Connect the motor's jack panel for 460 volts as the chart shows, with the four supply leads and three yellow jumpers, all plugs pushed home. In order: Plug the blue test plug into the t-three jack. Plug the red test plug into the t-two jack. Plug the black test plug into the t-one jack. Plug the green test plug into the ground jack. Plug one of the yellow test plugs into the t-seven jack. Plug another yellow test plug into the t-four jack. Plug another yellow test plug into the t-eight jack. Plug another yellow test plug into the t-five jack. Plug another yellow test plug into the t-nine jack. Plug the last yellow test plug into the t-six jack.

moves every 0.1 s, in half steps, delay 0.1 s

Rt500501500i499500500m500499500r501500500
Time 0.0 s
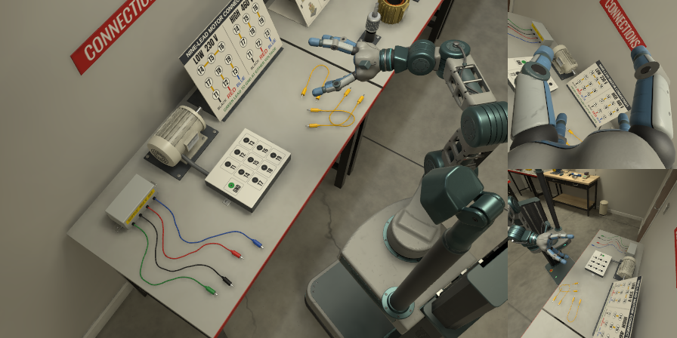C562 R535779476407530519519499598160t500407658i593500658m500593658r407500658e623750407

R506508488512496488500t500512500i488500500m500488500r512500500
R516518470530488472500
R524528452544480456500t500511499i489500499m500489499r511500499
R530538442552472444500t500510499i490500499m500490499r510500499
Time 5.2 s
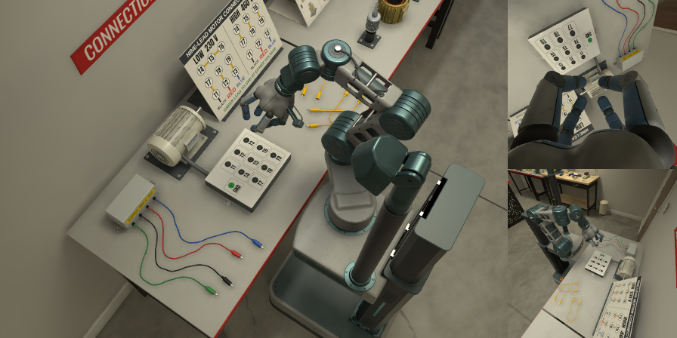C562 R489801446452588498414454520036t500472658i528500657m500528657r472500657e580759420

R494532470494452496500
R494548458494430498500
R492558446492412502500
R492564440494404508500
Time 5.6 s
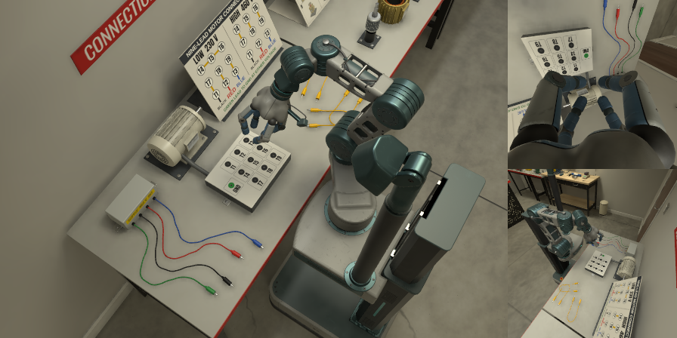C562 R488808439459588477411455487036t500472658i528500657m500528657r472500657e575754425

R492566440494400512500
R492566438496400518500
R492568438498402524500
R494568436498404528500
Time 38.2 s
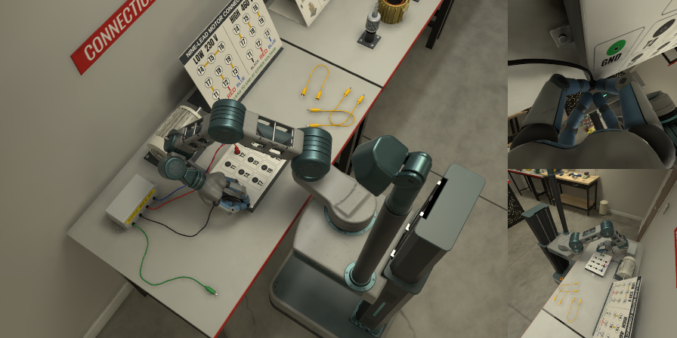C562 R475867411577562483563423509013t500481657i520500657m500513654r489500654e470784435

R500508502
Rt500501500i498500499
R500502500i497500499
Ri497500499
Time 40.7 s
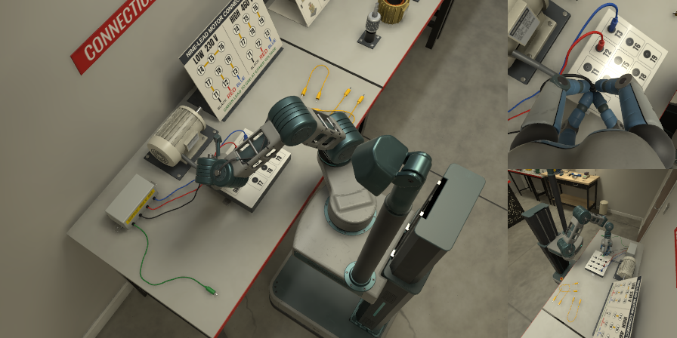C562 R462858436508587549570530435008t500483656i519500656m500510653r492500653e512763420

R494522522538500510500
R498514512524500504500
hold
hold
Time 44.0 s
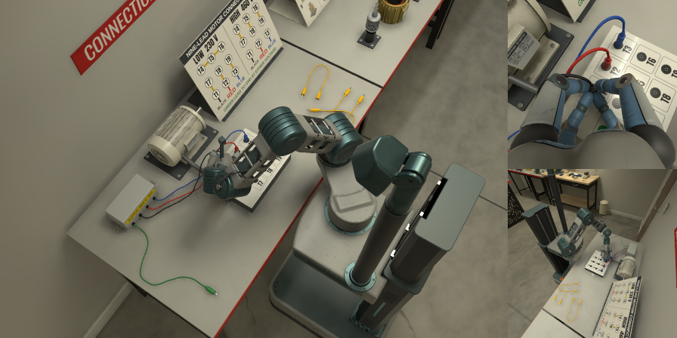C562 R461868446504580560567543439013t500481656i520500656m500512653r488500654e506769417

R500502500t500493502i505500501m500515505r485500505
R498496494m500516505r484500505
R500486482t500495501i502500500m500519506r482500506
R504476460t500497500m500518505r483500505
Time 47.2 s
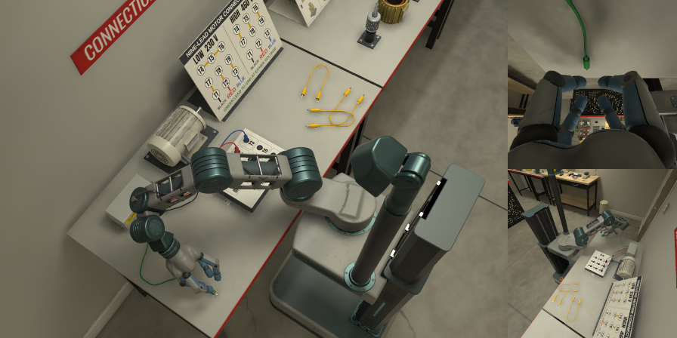C562 R451865347556576465583453531036t500473657i527500657m500528658r472500658e460786398

hold
hold
R500526498500502500500e496504496
R498550496e494512494
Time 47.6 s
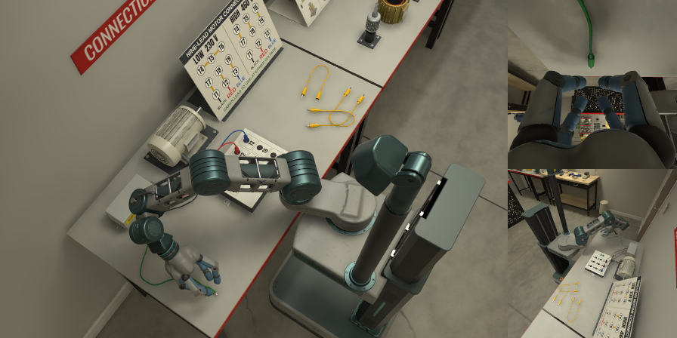C562 R450865346556574463583453531036t500473657i527500657m500528658r472500658e459786397

R498554496
R498546498m500499500r501500500
R500530502t500503499i494500498m500494498r506500498
R500514500t500505500i495500500m500495500r505500500
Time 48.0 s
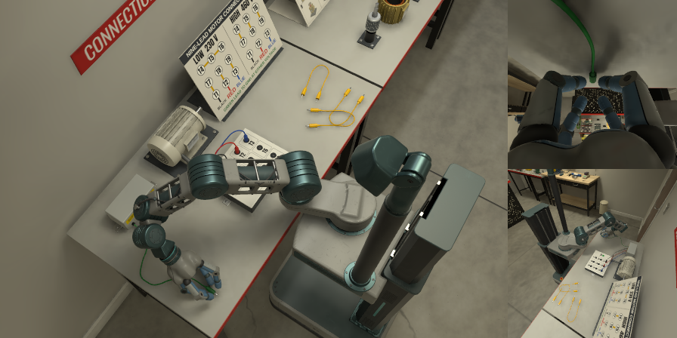C562 R450875345556574463583453530036t500473657i527500657m500527658r472500658e457790396

R500506500r504500500
R500506500t500509501i492500501m500496501r508500501
R500506500t500504500i496500500m500495500r505500500
R502506500t500499500i501500500m500495500r505500500
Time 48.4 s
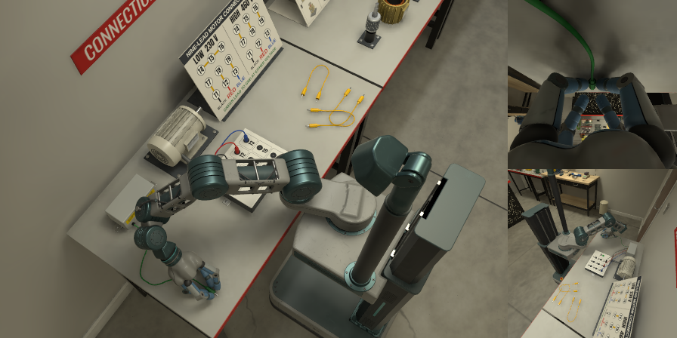C562 R450877345556574463583453530026t500478657i522500657m500523658r477500657e457791397

R502508498t500502499i499500499m500499499r501500499
Rt500506498i492500497m500493497r507500497
Rt500510496i486500494m500487493r513500493
Rt500512494i482500491m500484491r517500491
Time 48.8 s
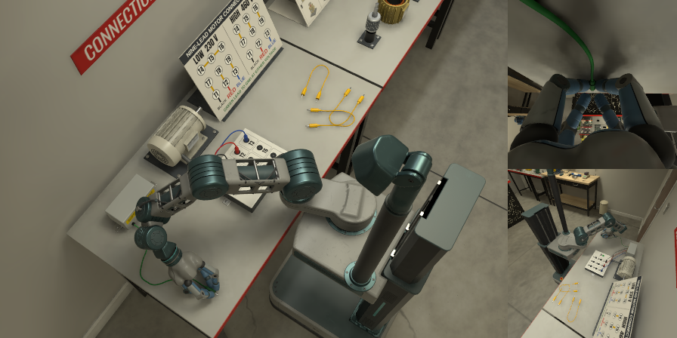C562 R450878345556574463583453530018t500481657i519500656m500518657r483500657e457791397

Rm500488493
Rt500511495i483500492m500492495r509500495
R504502502502502500500
R512490520508502502500
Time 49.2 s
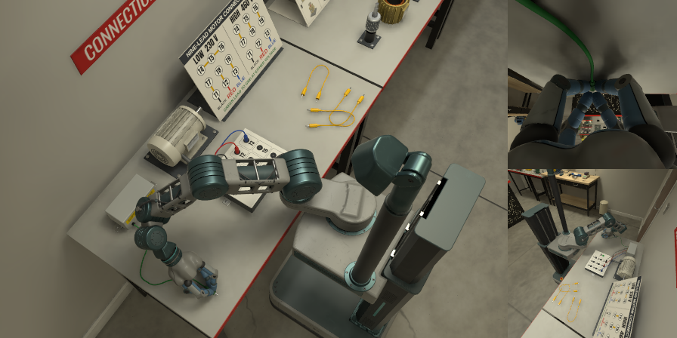C562 R450878346556575463583453530009t500483656i518500656m500510653r491500653e457791397

R522474542516500506500
R530460564524500508500
R536458580528500508500
R538466592528502504500
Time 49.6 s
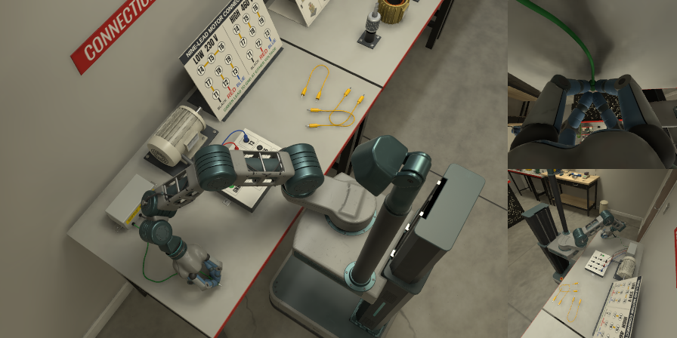C562 R454874354552580471585453525009t500483657i518500657m500511653r491500653e464782401

R538474598528502498500
R540476596524502490500
R540476594518502484500
R540476596510504478500
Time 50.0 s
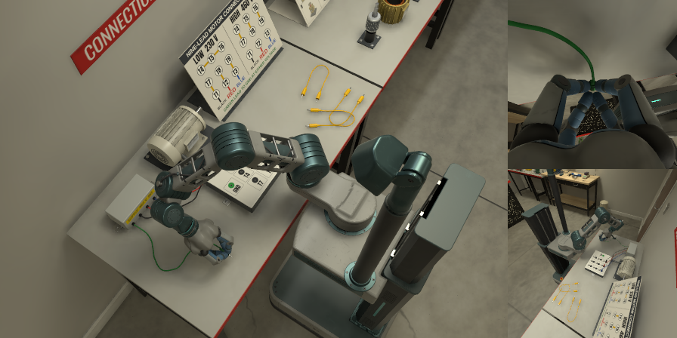C562 R463868374553584485585449514009t500483657i518500657m500511653r491500653e475772410

R536478600504504474500
R532488602502504472500
R526496600498504470500
R520506592496504470500
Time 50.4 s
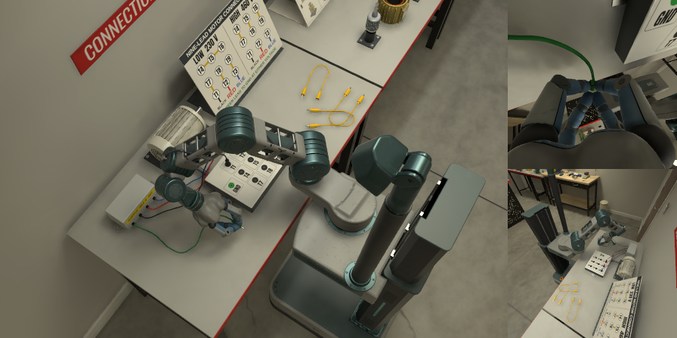C562 R471863395566574487575435508009t500483657i518500657m500511653r491500653e476772421

R512512576496504476500
R508518548498502486500
R508522522
R504516506t500509496i485500493m500494497r506500497
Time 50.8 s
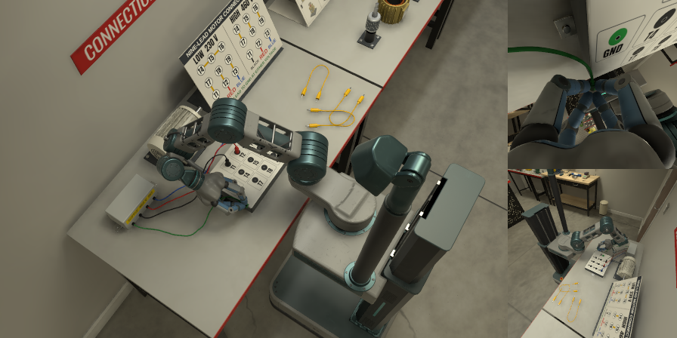C562 R475865411576562482564424508009t500483657i518500657m500511653r491500653e471779432

Rt500505498i490500496m500499500r501500500
Rt500504499i492500497m500501501r499500501
Rt500506498i490500495m500499499r501500499
Rt500507497i488500494m500496498r504500498
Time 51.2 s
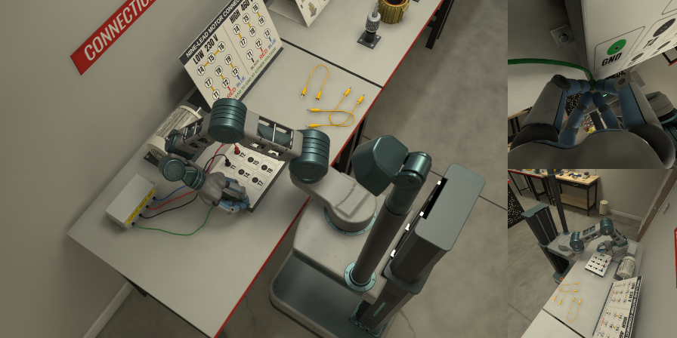C562 R475867411577562483564423508011t500482657i519500657m500512654r490500654e471780433

Rt500506497i490500495m500496498r504500498
Rt500502499i497500499m500499500r501500500
Rt500498500i501500500m500502500r498500500
R500504502i502500500m500502500r498500500
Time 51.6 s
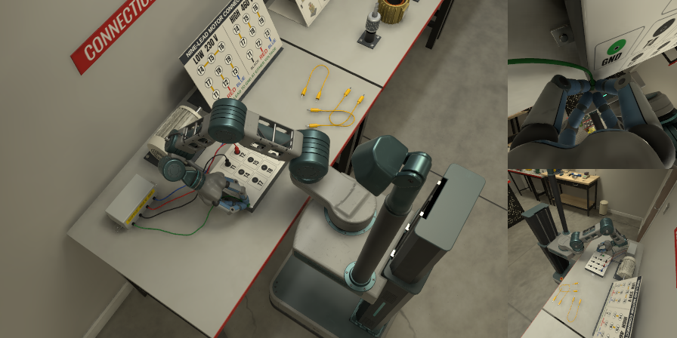C562 R475867411577562483564423508011t500482657i519500657m500512654r490500654e471780432

R502508504
R502508504r499500500
R500506502
hold
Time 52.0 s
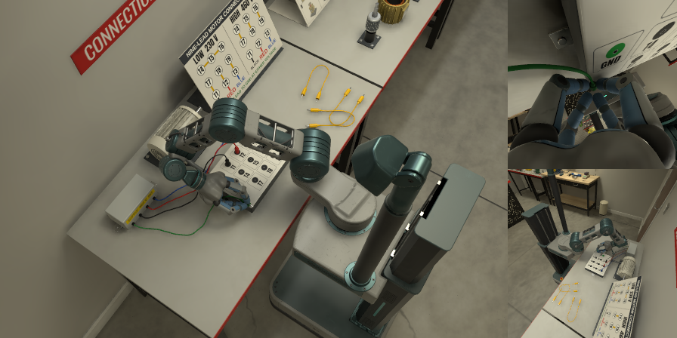C562 R476868412577562483563423508015t500480657i522500658m500514654r488500654e471781433

R498504498i498500499
hold
hold
R498498496t500503499i495500498m500502501r498500501
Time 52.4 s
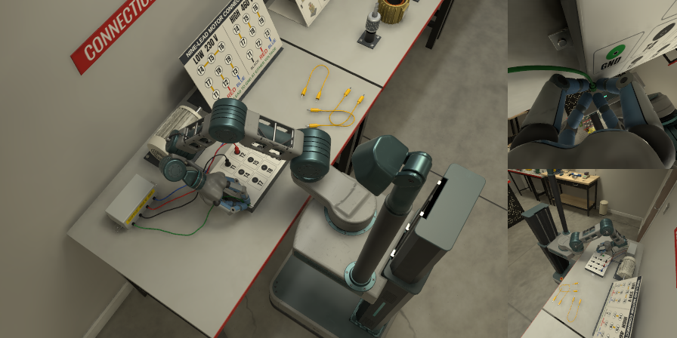C562 R476868412577562483563423508015t500480657i522500657m500514654r487500654e471781433

R496492496502502502500t500510495i484500493m500492496r509500496
R494484496510506510500t500517491i474500486m500481489r519500489
R492480494518514520500t500519490i472500484m500478487r522500486
R492478494526520526500t500517490m500482488
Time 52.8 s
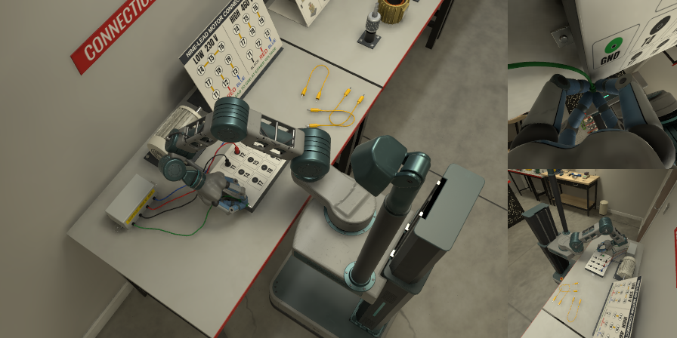C562 R474866411573566484567426502009t500482656i519500657m500510653r491500653e473779433

R490478498534524530500t500516491
R490480500538524532500i473500484
R492484502540524532500r517500488
R492488502540522530500e574462474
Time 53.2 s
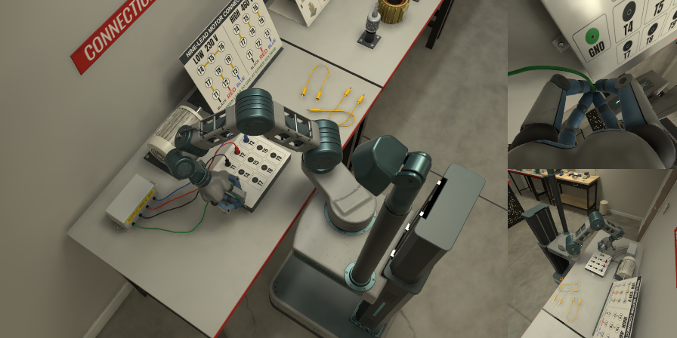C562 R472862411555583492579445473008t500483656i519500657m500510652r492500653e489769431

R492488504542522528500
R490486506544520528500
R490486508544518528500
R490488510546518528500
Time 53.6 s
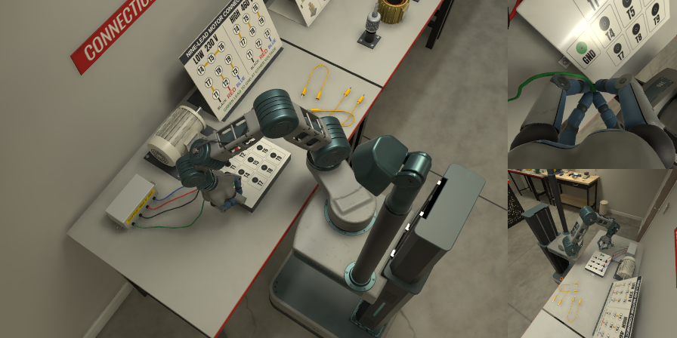C562 R470860412539592509581470450008t500483656i519500657m500510652r492500653e502762425

R490492512546518528500
R488496512548516528500
R488502514548514528500
R488508514548514526500
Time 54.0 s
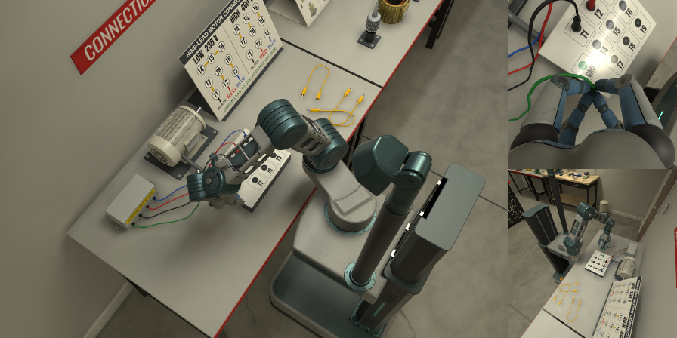C562 R467858416523591535575506434008t500483656i519500657m500510652r492500653e506760416

R490514516548512526500
R490516514542508522500
R492516510532506516500
R496512506518504510500
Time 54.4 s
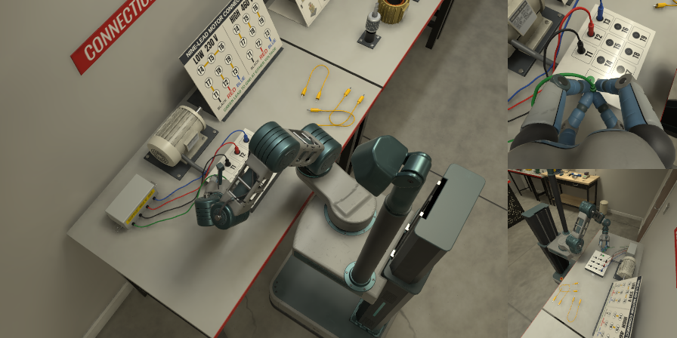C562 R464860420511577563564543436008t500483656i519500657m500510652r492500653e501764403

hold
R502502500502498500500
hold
R500502504
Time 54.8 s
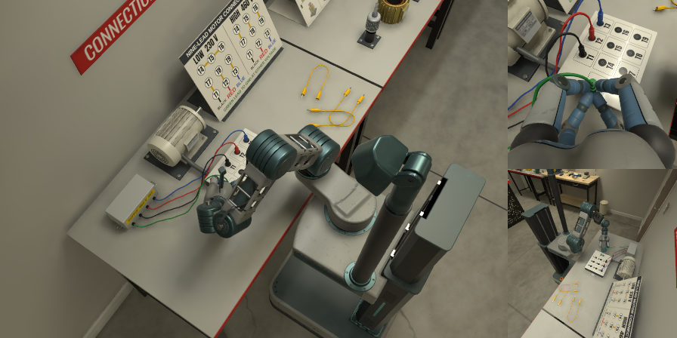C562 R464861421510574567562548438008t500483656i519500657m500510652r492500653e499766399

R502506522500504502500
R504510538500506504500
R504512530
R502510512
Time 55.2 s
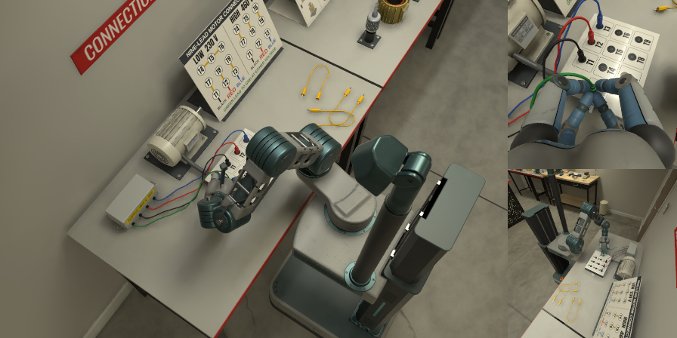C562 R464863426510574567560549437008t500483656i519500657m500510652r492500653e499766401

R500510500
R500510498
R500508500
R500508500
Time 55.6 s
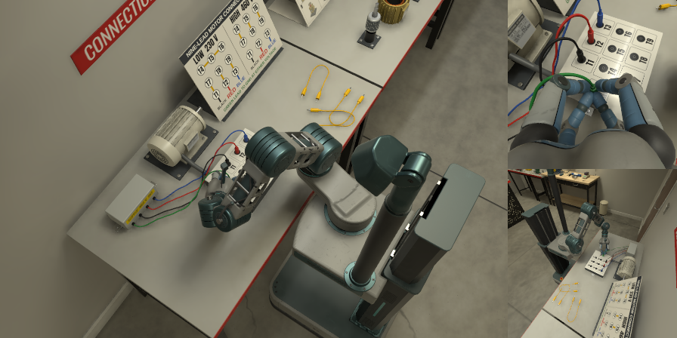C562 R464865427510574567560549437008t500483656i519500657m500510652r492500653e498767401

hold
hold
R500504500
hold
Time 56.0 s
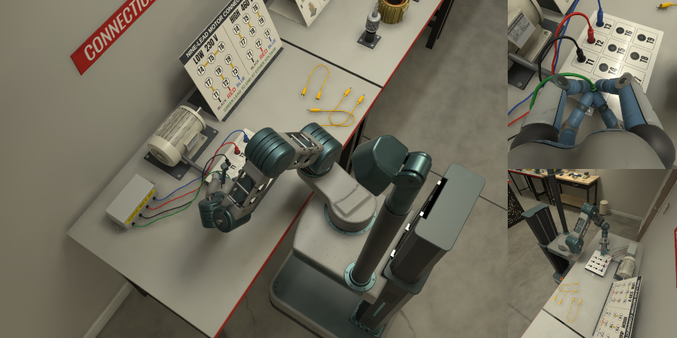C562 R464866427510574567560549437008t500483656i519500657m500510652r492500653e498767401

Rt500519489i469500480m500478485r522500485
R500506502498500500500t500522487i466500476m500475482r525500481
R502510502494500500500i465500475m500475481
R502512502490500502500
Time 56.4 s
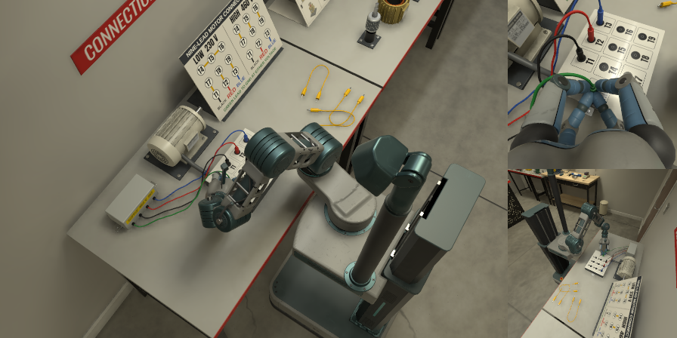C562 R464867427510574566560549436007t500483655i519500656m500509652r492500652e498767401

R500514502488500502500m500475481
R500518500488500500500
R500518500490500500500
hold
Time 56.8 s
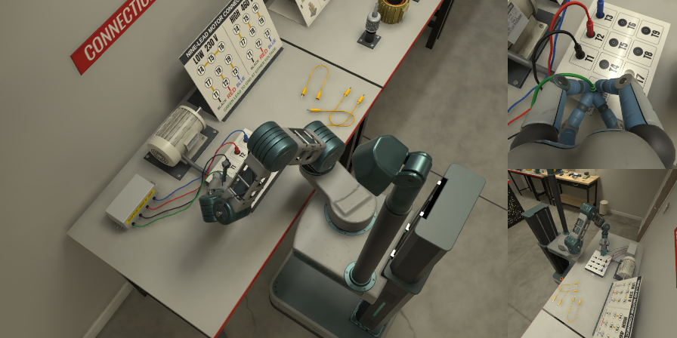C562 R464868427509579561559545433007t500483655i519500656m500509652r492500652e500766404

hold
R500508500t500521488i467500478m500476483r524500482
R500502500t500519489i469500480m500478485r522500484
Rt500513493i476500486m500486491r514500491
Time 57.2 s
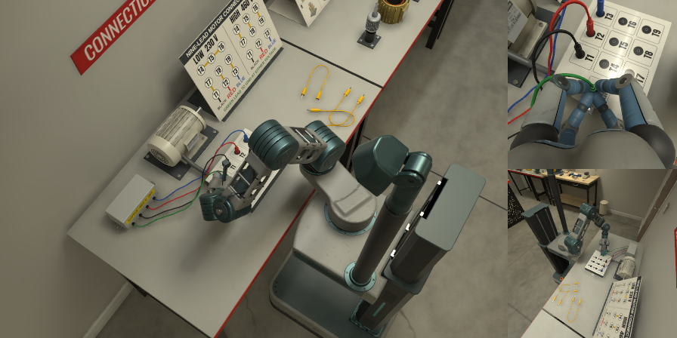C562 R464868427509579560559545433007t500483655i519500656m500509652r492500652e500766405

Rt500502499i492500496m500502500r497500500
Rt500493502i504500501m500513505r485500505
Rt500492502i505500501m500514505r484500505
Rt500493502i505500501m500512504
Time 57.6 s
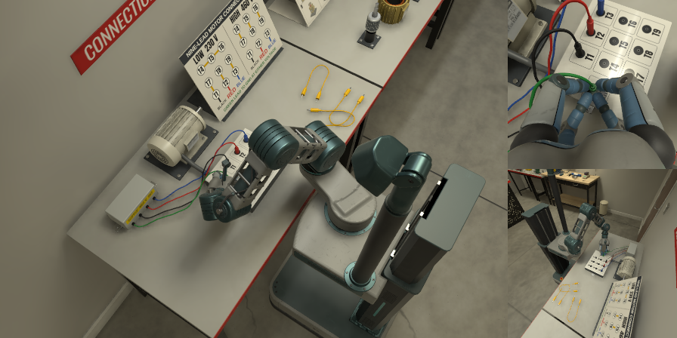C562 R464868426509580560559544432014t500480656i521500657m500513653r487500654e500765405

R500502502t500495501m500514505r486500504
R500504502t500499500i501500500m500515505r485500505
R500504500t500499500i501500500m500518505r483500505
R498498492t500499500m500519506r482500506
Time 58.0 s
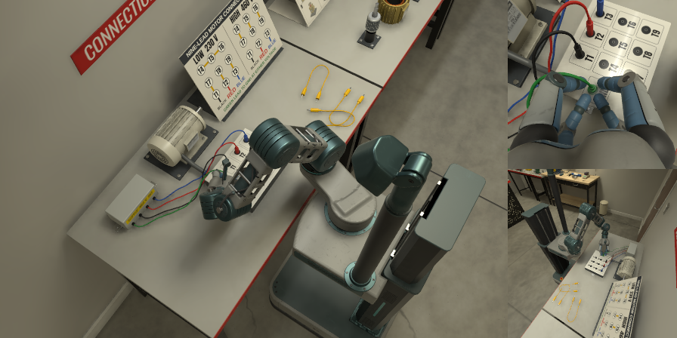C562 R465867427509580560559544432023t500474658i525500657m500516654r483500654e501765406

R498488482t500498500i502500500m500521506r480500506
R500476460t500498500m500520505r481500505
R506466442t500498500m500517504r484500503e514496480
R514458436t500499500i501500500m500506501r499500500
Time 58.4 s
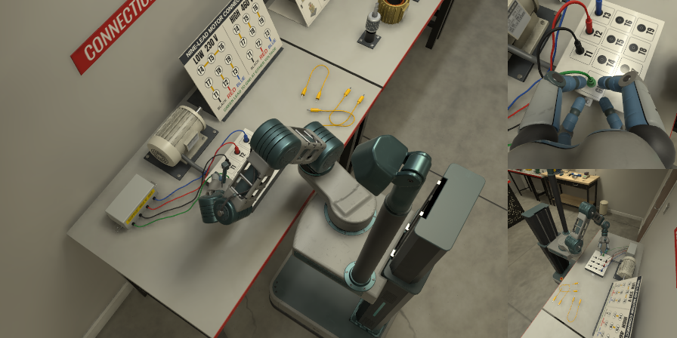C562 R465863421509580559559544432044t500472658i527500657m500535659r465500660e502764405

R522458444m500493499r508500498
R516472468t500501500m500489498r511500498
Rm500490498
Rr504500499
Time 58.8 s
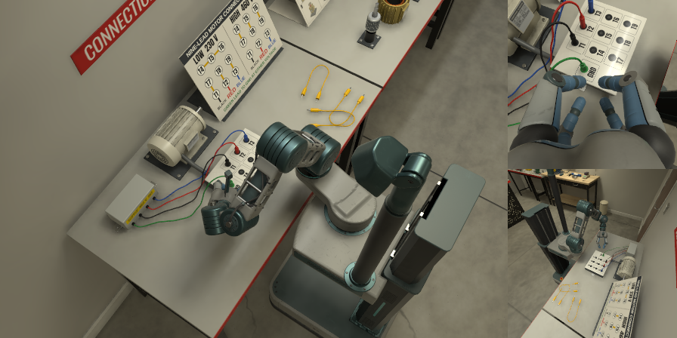C562 R468856411509580559559544432041t500472658i527500657m500532659r470500658e505762401

Rm500497499
R502500502498502500500
R520496518486508504500
R540494540470516508500
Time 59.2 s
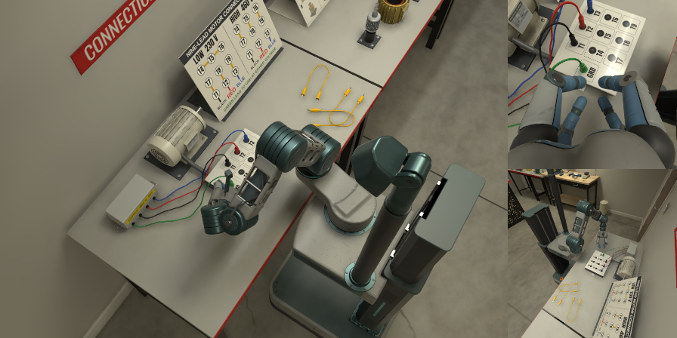C562 R468857412509581558558543431036t500473658i527500657m500528658r472500658e505762402

R560494564458524510500
R570494578452530512500
R572496586452534514500
R570500588454534514500
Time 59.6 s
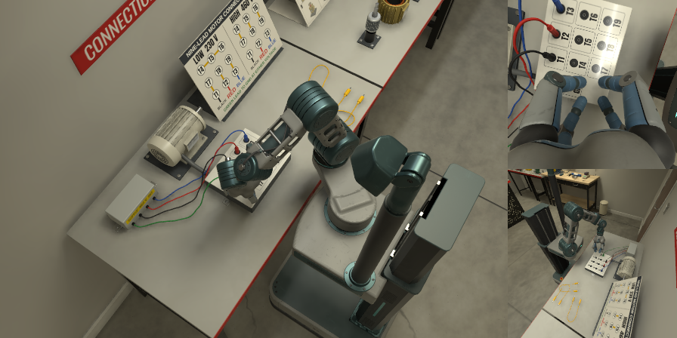C562 R481856425510595530541524412036t500473658i527500657m500528658r472500658e524754425

R568504590458534516500
R566504590464536516500
R566506592468536518500
R566508592472536518500
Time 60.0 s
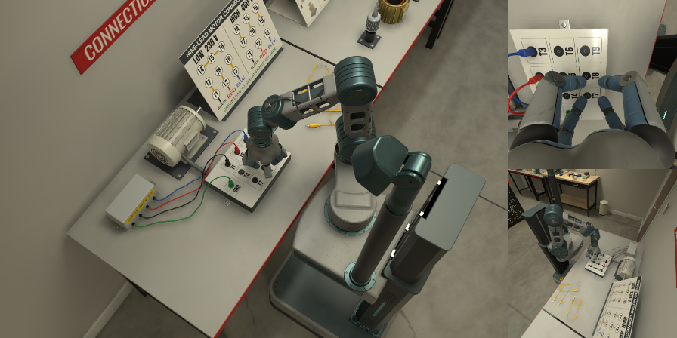C562 R495857443502600501515501401036t500473658i527500657m500528658r472500658e551751440

R568508590476538520500
R568510588478538522500
R570512586480538524500
R572512584484540528500
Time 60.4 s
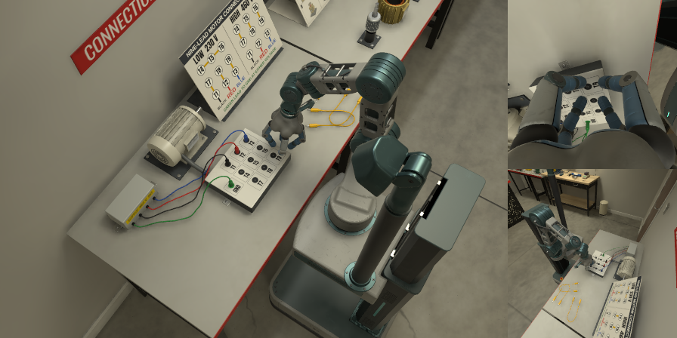C562 R507859459487598486492485401036t500473658i527500657m500528658r472500658e566751442

R576514582486542530500e556512526
R578516580486542532500
R578518578488542538500
R572518574490542540500
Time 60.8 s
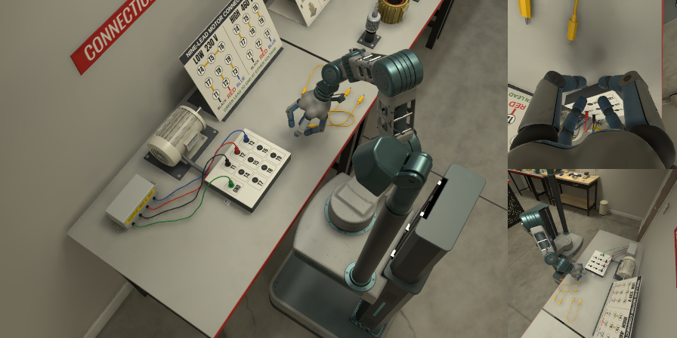C562 R525862479457589484466467412036t500473658i527500657m500528658r472500658e577753447

R562518558492536536500
R548514542494528528500
R526508522496516516500
R508504506
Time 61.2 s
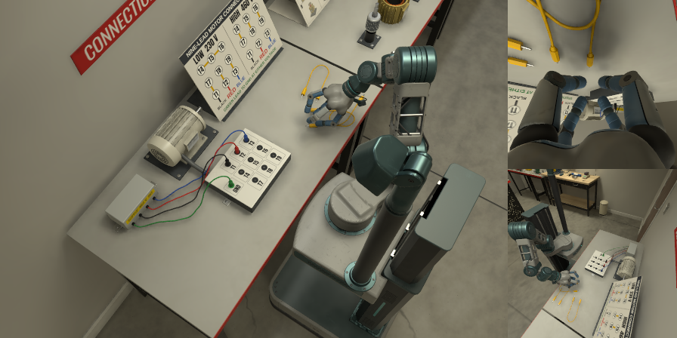C562 R536865490435575492456453423036t500473658i527500657m500528658r472500658e591760458

hold
hold
R500524500500506500500
R500548502500512500500
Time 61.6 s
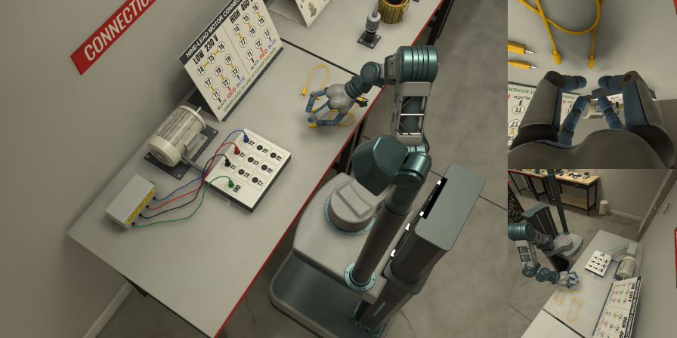C562 R536865491434574493455453424036t500473658i527500657m500528658r472500658e592761459

R498556502500510500500
R500548500t500501500m500499500r501500500
R500530500t500504499i494500498m500494498r506500498
R500514500t500505500i495500500m500495500r505500500
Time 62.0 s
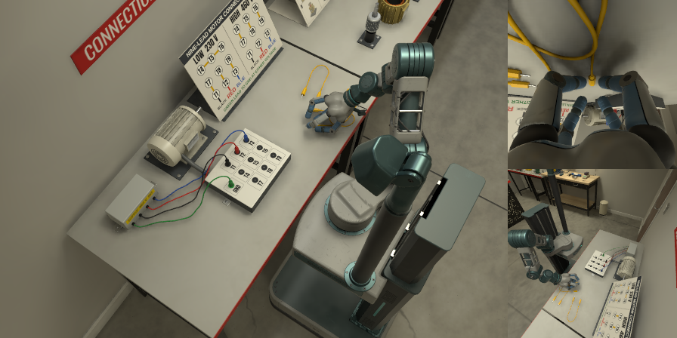C562 R536876491433574496451452427035t500473658i527500657m500527658r473500657e592766466

R500506500r504500500
R500506500t500502499i497500499m500497499r503500499
R500506500500502500500t500506497i491500496m500490496r510500496
R500508500t500510496i485500493m500484493r516500493
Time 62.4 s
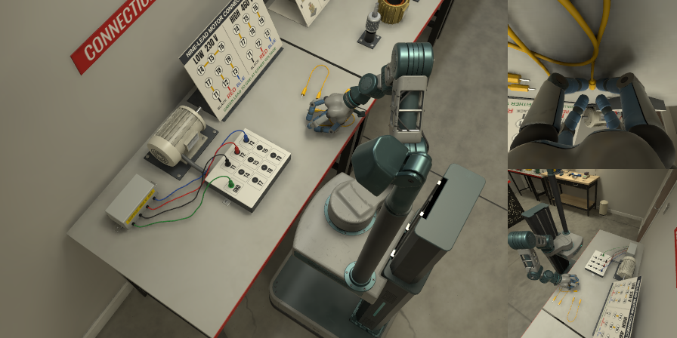C562 R536878491433574497451453427024t500479656i521500656m500522657r478500657e592767468

Rt500510496i485500493m500484493r516500493
R500504500t500507497i488500495m500491496r509500496
Rt500508497i487500494m500495497r505500497
Rm500495497
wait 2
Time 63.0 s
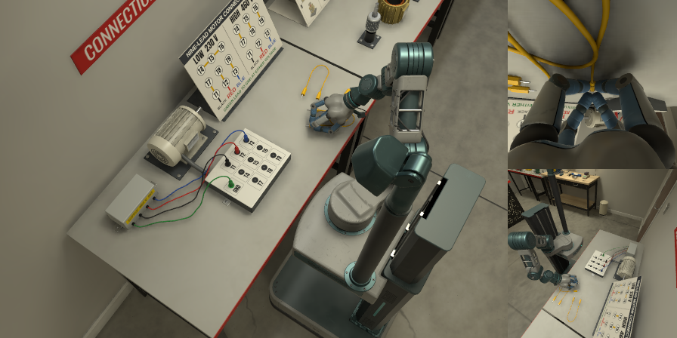C562 R536878491433574497451453427009t500482655i518500655m500510652r489500652e592767468

R480488502492504500500
R458474506482508502500
R434464512478514504500
R422462516476518504500
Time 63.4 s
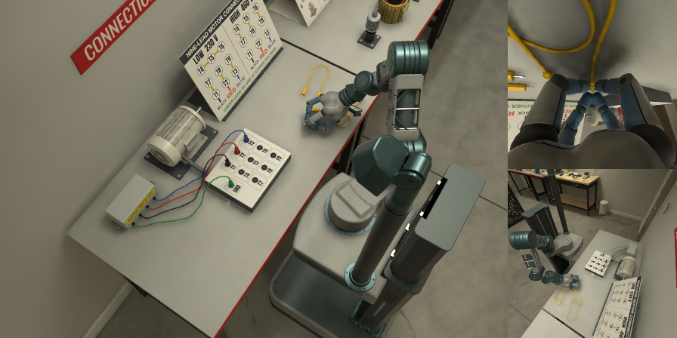C562 R531875492432573494448446433009t500482656i518500655m500510652r490500652e590766468

R414466516476524504500
R408470514478526504500
R408472512480530506500
R408472508484532506500
